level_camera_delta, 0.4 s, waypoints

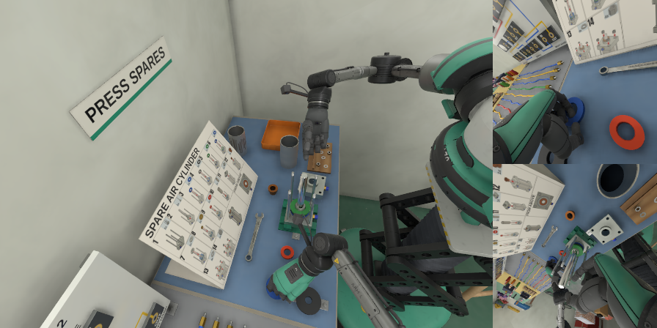R 123 485 468, -26 5 -97, 2 100 5, 12, tips 15 28 124, 15 66 125, 7 43 74, -10 40 66, -22 39 60. L 36 735 190, -2 100 0, 90 2 43, 2, tips 18 -34 105, 19 -59 107, 6 -43 72, -10 -40 64, -21 -39 57. Base. Camera 729, -7 74 67, 100 10 0

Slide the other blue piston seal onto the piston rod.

R502501509500500500501t500500500i500501500m500500500r500500500l500500500 L502498500500500499498t501492497i501509497m500500495r500500495l501499497 B500500500
